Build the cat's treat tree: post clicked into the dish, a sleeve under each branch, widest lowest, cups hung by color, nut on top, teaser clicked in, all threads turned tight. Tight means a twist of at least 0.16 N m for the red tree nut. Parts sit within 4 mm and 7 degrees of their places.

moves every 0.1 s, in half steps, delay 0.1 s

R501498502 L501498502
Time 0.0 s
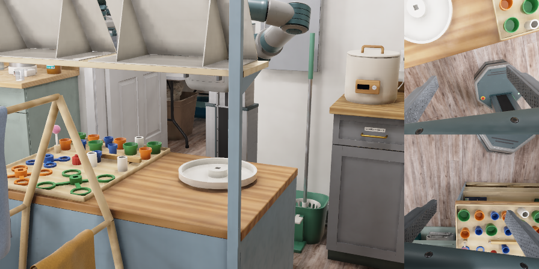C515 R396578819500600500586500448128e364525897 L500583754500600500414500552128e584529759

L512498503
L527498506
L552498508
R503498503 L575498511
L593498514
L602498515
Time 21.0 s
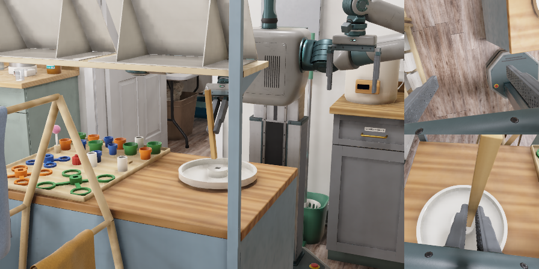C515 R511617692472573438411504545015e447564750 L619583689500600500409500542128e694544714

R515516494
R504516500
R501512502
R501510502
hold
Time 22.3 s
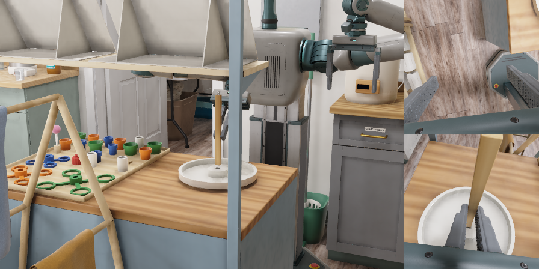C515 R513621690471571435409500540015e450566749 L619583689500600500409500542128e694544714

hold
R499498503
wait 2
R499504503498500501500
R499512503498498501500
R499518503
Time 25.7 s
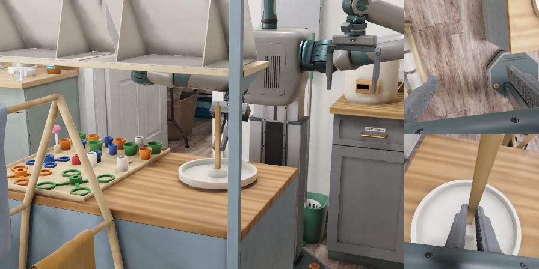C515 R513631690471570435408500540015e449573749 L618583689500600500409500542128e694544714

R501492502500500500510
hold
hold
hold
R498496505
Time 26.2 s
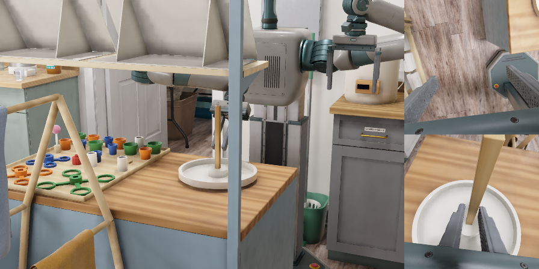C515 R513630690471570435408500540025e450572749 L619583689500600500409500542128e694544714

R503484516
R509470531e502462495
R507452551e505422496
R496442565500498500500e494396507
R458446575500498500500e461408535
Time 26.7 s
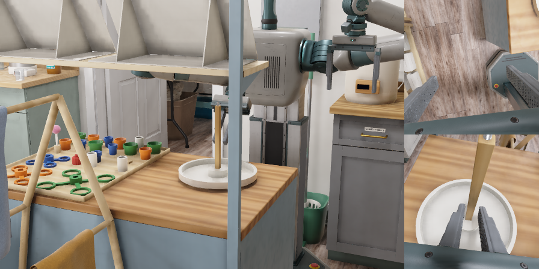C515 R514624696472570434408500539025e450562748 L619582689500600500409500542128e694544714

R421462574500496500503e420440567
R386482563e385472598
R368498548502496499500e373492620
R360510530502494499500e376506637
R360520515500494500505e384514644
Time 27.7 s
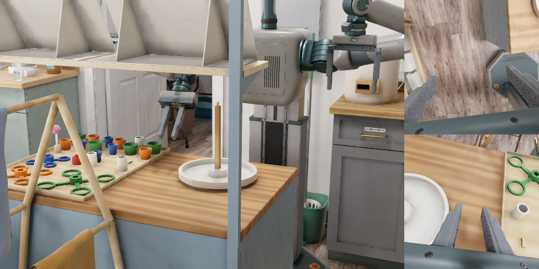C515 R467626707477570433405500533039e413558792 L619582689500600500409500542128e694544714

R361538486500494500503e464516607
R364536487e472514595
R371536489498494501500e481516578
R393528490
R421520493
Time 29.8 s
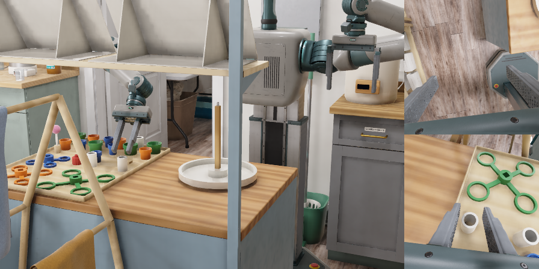C515 R431638703480570432404500528042e405564819 L618582689500600500409500542128e694544714

R502546506e500518489
R502542504e503520488
R502534504e502512488
R501520502e501510493
Re500504496
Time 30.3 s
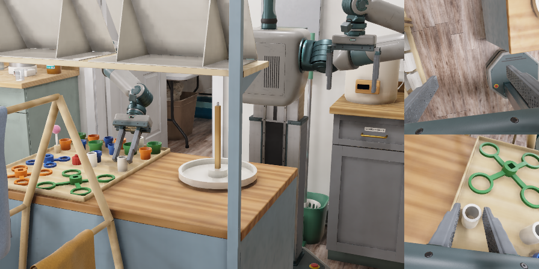C515 R431646703480570432404500528042e405567818 L618582689500600500409500542128e694544714

hold
R501498502500500500460
R501498502500500500460
R501498502500500500467
hold
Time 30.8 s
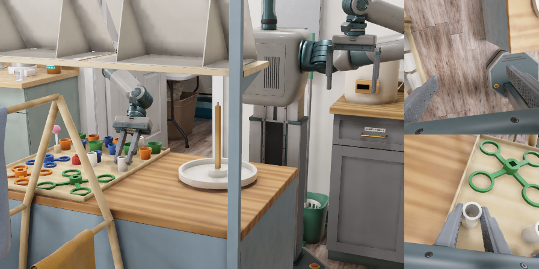C515 R431647703481571432404500527033e405568818 L618582689500600500409500542128e694544714

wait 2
R505482502
R515464500500496500500
R539440494500490500500
R565422489500484500500
R587410484500480500500e507450471
R598404484500478500500e512442462
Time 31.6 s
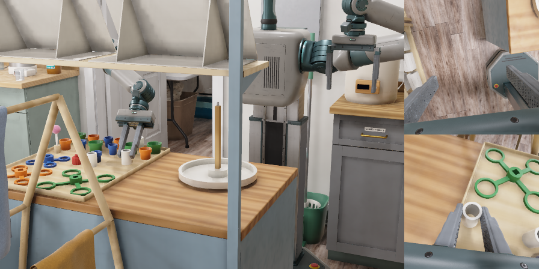C515 R436639702484570431403500523033e405564817 L618582689500600500409500542128e694544714

R601400482500478500500
R604402483502478499500
R604400483500476500500e521436454
R604400483500476500500e522432456
R602400484500476500500e525432457
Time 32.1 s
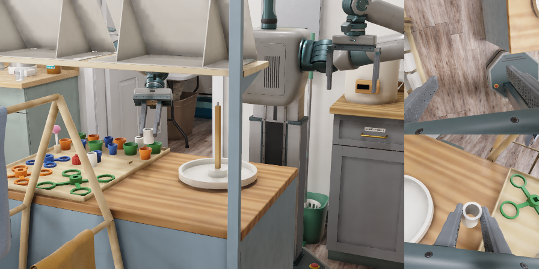C515 R457619698494571429400500508033e408552809 L618582689500600500409500542128e694544714

R602400484500476500500e530432454
R604400483500476500500e533428455
R606402482500476500500e537430454
R608404483500474500500e540432452
R611406485499474498500e543436453
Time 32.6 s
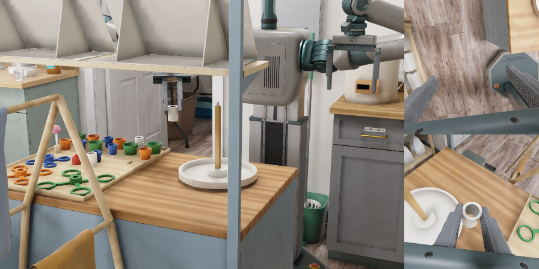C515 R481597693507571430401499489033e416535798 L619583689500600500409500542128e694544714

R615412483499472498500e546442450
R617420482499472498500e550448445
R615434483500474500500e551454443
R607450486500476500500e549464446
R583474490500480500500e536482456
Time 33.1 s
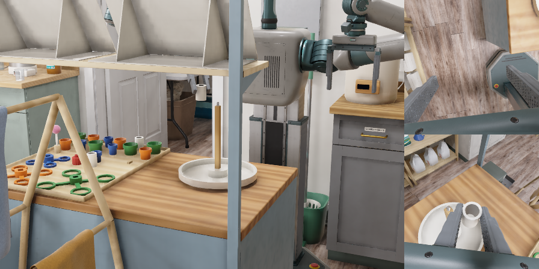C515 R502582690520571432404500472033e424525789 L619583689500600500409500542128e694544714

R552494495e521496469
R526506500497492499500e507508482
R510510502
R502512504
R499510503
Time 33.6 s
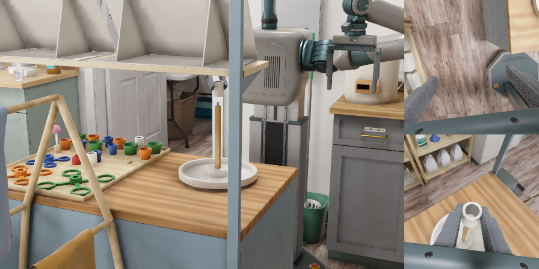C515 R514580688526571434407500463033e428523783 L618582689500600500409500542128e694544714

hold
R499502503
hold
hold
hold
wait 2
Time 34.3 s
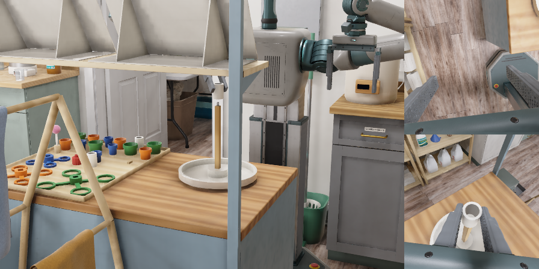C515 R514581688526570434407500463033e428524783 L619583689500600500409500542128e694544714

R497498503
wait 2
R498506505
R498514505502500499500
R498522505
R497522503
R499524503
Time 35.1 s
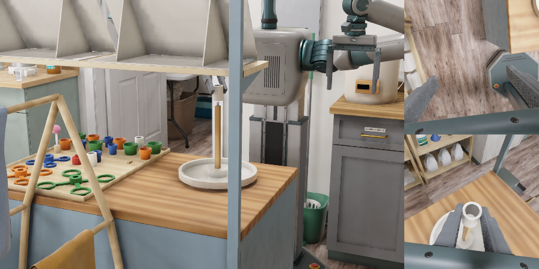C515 R513583688526571434407500463033e428525783 L619583689500600500409500542128e694544714

R499522503
R499520503
R500516504
hold
R499504503
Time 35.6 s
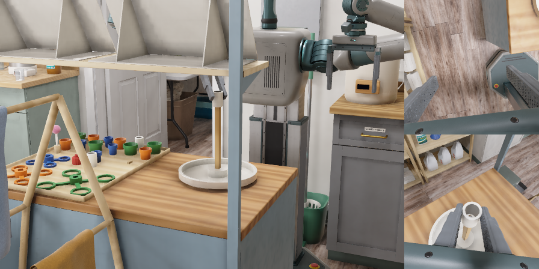C515 R513588688526571435407500463033e427529781 L619583689500600500409500542128e694544714

hold
hold
hold
R500518504e500506496
R500540504
R498572505
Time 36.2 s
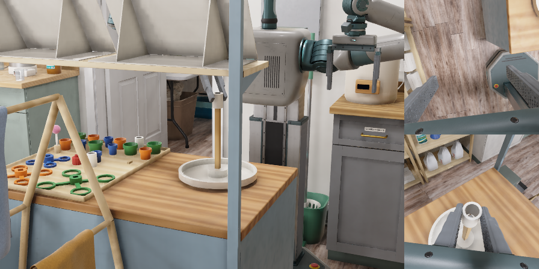C515 R513590688526571435407500463033e427530780 L619583689500600500409500542128e694544714

R499596503e490566476
R497616503e490584472
R499624503e492594471
R500626504e494602472
R500626504e493604479
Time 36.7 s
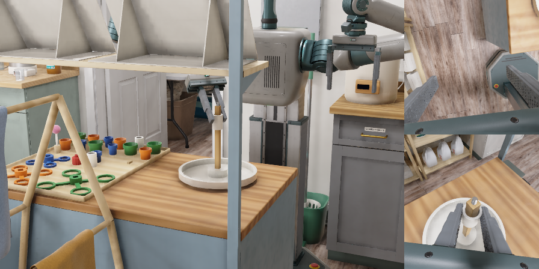C515 R513612688526571435407500463033e425546775 L619583689500600500409500542128e694544714

R500620504e497600482
R500612504e500592485
R500588504
R500566504
R499544503
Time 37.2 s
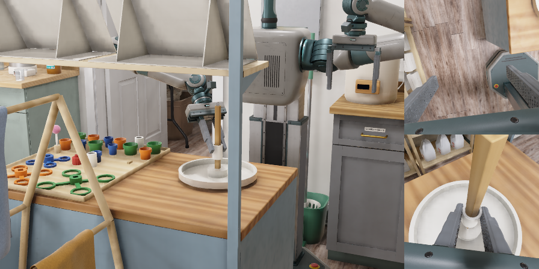C515 R513634688526571435407500463033e425561773 L619582689500600500409500542128e695543714

R499528503
R499516503
hold
hold
hold
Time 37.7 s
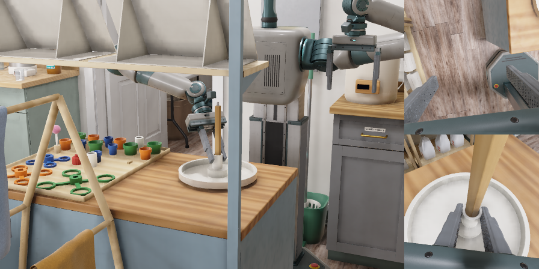C515 R513640688526571435407500463033e425567772 L619583689500600500409500542128e695543714

R499500503500500500510
hold
hold
hold
R496490511
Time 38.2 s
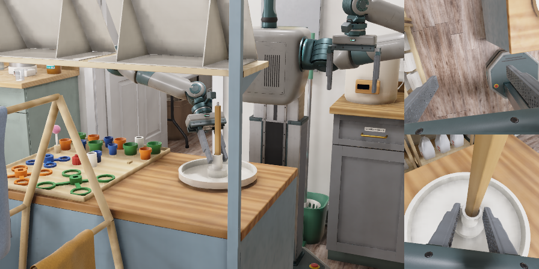C515 R513640688526571435407500463043e425568773 L619583689500600500409500542128e695543714

R492476523
R483458540
R471438558500502500500e465456550
R449436557500506500500e460450563
R425448537500512500500e461456567
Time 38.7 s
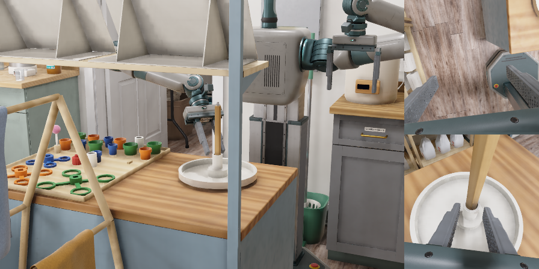C515 R510633694526571434407500463043e421564777 L619583689500600500409500542128e695543714

R397472510502518499500e462470569
R376492486502524499500e467488564
R362506473500528500503e470500561
R354510465500530500500e474504555
R354512465500530500500e478504549
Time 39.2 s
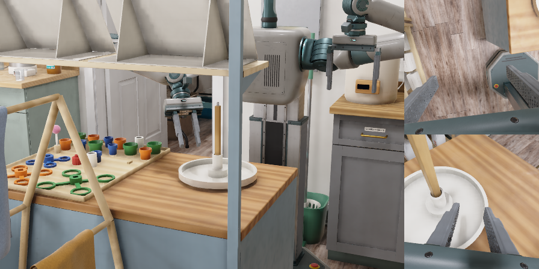C515 R484630693515571431402500480046e412559794 L619583689500600500409500542128e695543714

R354512465500530500500e482506543
R354512465498532501500e488508532
R353510463498532501500
R354510465499532503500
R352512466501530502500e495508513
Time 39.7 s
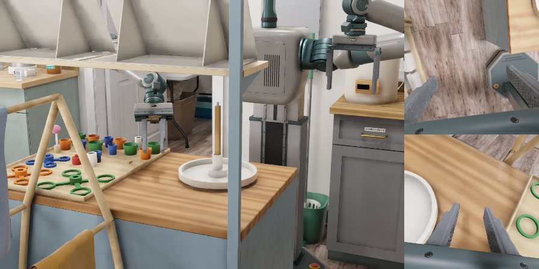C515 R454633686499571430400501501046e409560801 L618582689500600500409500542128e695543714

R352512466500530500503e498506505
R354512465500532500500e501502497
R355510467498532501500e503504492
R355512467499532503500
R357510466499530503500
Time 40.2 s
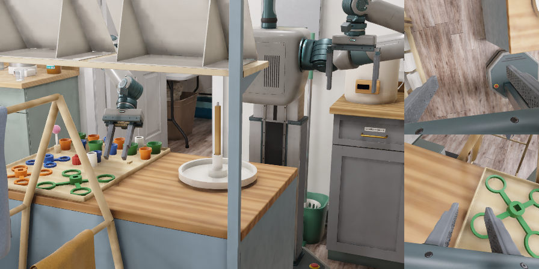C515 R423636678484571431403501523049e409561802 L618583689500600500409500542128e694544714

R359510467501530502500
R377508473500526500500e512510467
R402506479498522501500e510506474
R435504487498514501500
R465502495
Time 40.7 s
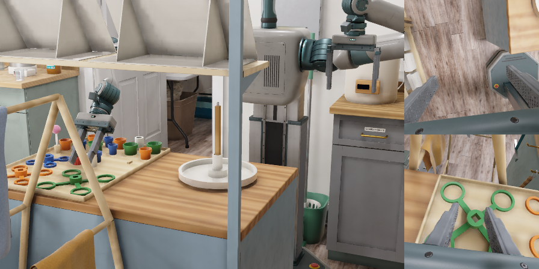C515 R399638672473571435408501539049e411562797 L618582689500600500409500542128e695543714

R487498499
hold
hold
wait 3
R503498501
hold
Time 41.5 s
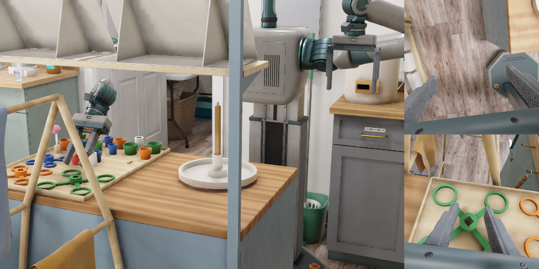C515 R398638672472571435409500541049e411563797 L618582689500600500409500542128e695543714

R503498501
hold
hold
R502514499
R502532499
R500552500
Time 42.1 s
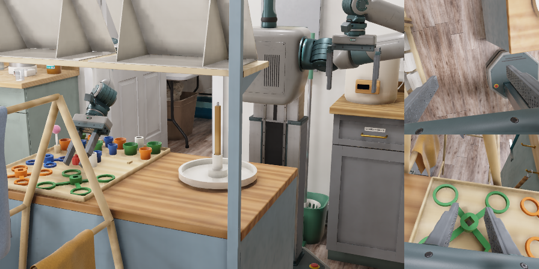C515 R398640672472571435409500541049e411564796 L618582689500600500409500542128e695543714

R500562500
R499558503
R499544503
R502526504
R501510502
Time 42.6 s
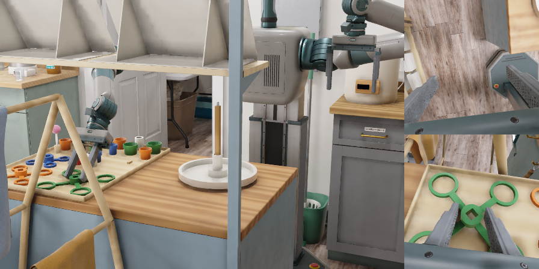C515 R398651671472571435409500540049e412571794 L618582689500600500409500542128e695543714

hold
R499498503499500503460
R499498503499500503460
R501498502500500500461
hold
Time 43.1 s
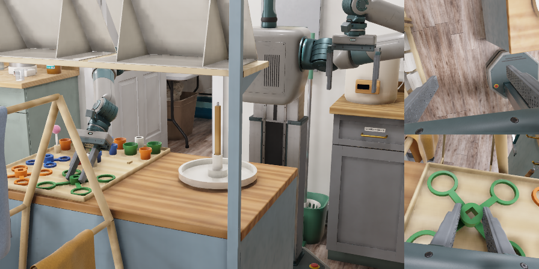C515 R398651671471571435409500540039e412571794 L618582689500600500409500542128e695543714

hold
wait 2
R502478504e501484493
R506458504e499472498
R528434505500494500500e495460509
R557422510500490500500e494456516
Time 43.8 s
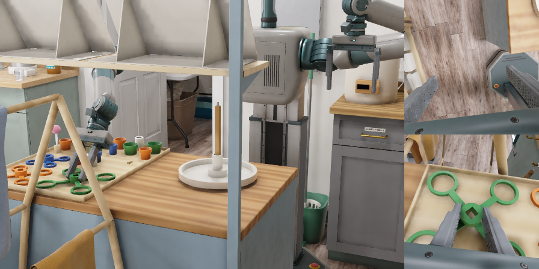C515 R398648671471571435409500540039e412567795 L618583689500600500409500542128e695543714

R587416515500482500500e493454518
R607416517500480500500e494454520
R619416518500476500500e497456512
R624418518500476500500e500454509
R626418519500474500500e503452503
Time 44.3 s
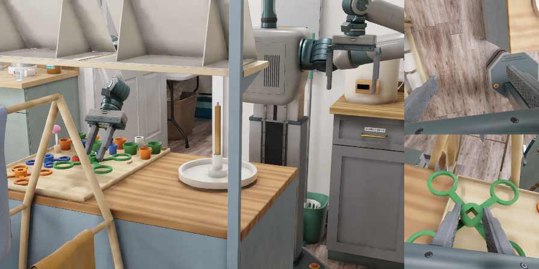C515 R417631674480571432404500528039e410558799 L618582689500600500409500542128e695543714

R626420519500474500500
R626418519502474499500
R626418519502474499500
R626418519501476497500e513452485
R626418519499476498500e515448485
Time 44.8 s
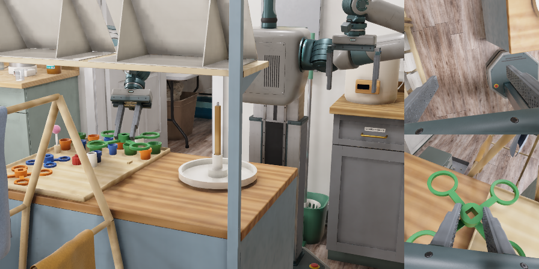C515 R440616677490571430401499513039e411550800 L618582689500600500409500542128e695544714

R624418520499476498500
R624418520500474500500
R627422521500474500500
R630424522500474500500e528448470
R630430522500474500500e531448467
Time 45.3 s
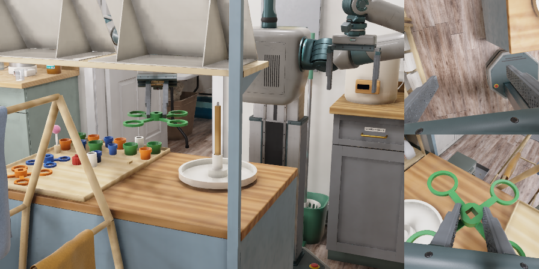C515 R469598681504571429400500494039e415538795 L619583689500600500409500542128e695543714

R632432523500474500500e534448463
R635440524502472499500e537452460
R637444524500472500500e540456456
R633454525500472500500e542460456
R626466524499474498500e541470454
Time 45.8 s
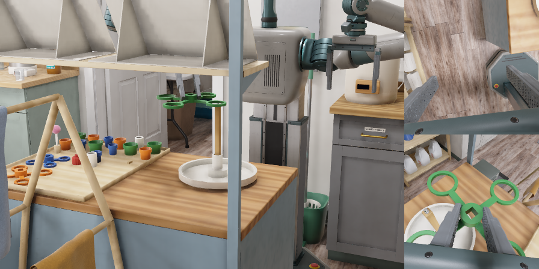C515 R497585685517571432403499475039e423527787 L619583689500600500409500542128e695543714

R598484519499480498500
R565502513
R532510508500492500500
R511512506
R502510506
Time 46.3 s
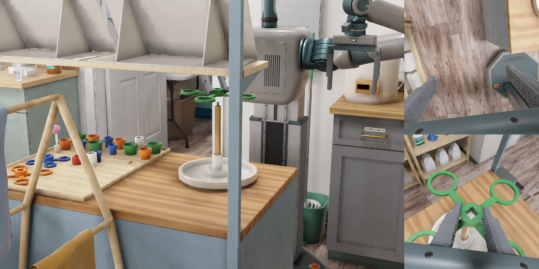C515 R513584687525571434407499464039e428526781 L619583689500600500409500542128e695543714

R500510504
hold
hold
R499500503
hold
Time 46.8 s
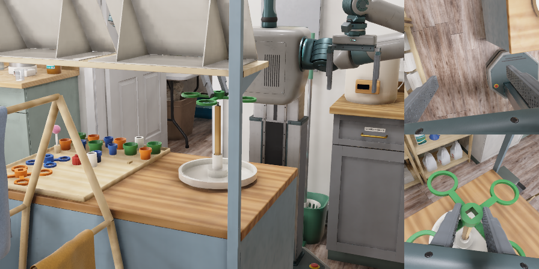C515 R514586687526571434407500463039e428527781 L619583689500600500409500542128e695543714

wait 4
R497498503
R496496506
hold
hold
R499498503
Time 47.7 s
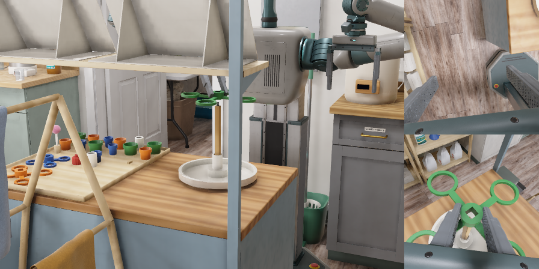C515 R513586688526571434407500463039e427527781 L619583689500600500409500542128e695543714

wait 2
R500506504499500498500
R500514504
R500520504
R500522504499500498500
R500522504
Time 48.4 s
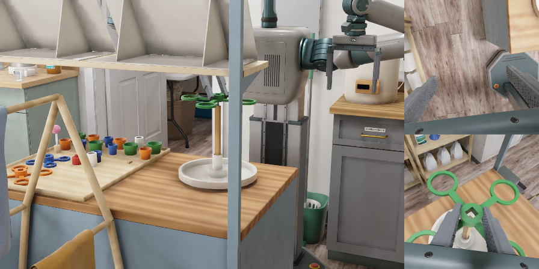C515 R513589688526571434407500463039e427529780 L619583689500600500409500542128e695543714

R500522504
R500520504
R499516503e500508496
hold
R499504503
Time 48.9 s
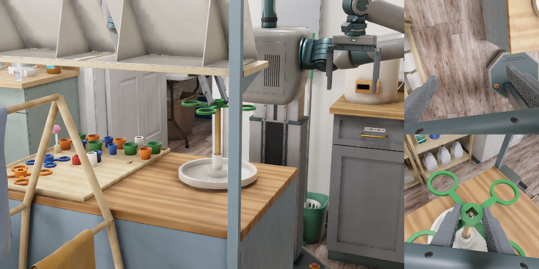C515 R514593688526570434407501463039e426532779 L619583689500600500409500542128e695543714

hold
hold
hold
R500516504
R500538504
R499572503
